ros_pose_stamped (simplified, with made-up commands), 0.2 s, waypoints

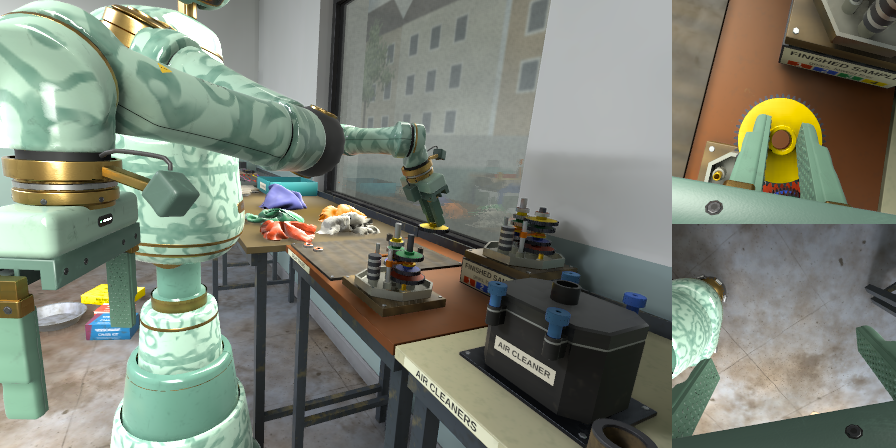R 141 -580 165, 0 0 -100, 0 -100 0, 110. L 610 9 171, 46 19 -87, 38 -93 0, 22. Base. Camera 322 -858 338, 5 98 -21, 100 -4 6
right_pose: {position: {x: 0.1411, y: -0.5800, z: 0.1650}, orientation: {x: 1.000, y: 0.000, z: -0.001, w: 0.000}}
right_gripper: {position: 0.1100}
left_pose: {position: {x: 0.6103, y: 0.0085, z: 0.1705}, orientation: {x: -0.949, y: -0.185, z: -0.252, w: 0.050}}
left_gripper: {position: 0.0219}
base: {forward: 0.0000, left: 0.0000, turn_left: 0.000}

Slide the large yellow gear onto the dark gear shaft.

right_pose: {position: {x: 0.1406, y: -0.5798, z: 0.1654}, orientation: {x: 1.000, y: 0.000, z: 0.000, w: 0.000}}
left_pose: {position: {x: 0.5756, y: -0.0241, z: 0.1896}, orientation: {x: -0.949, y: -0.186, z: -0.251, w: 0.050}}
left_gripper: {position: 0.0000}
base: {forward: 0.0001, left: -0.0001, turn_left: 0.000}
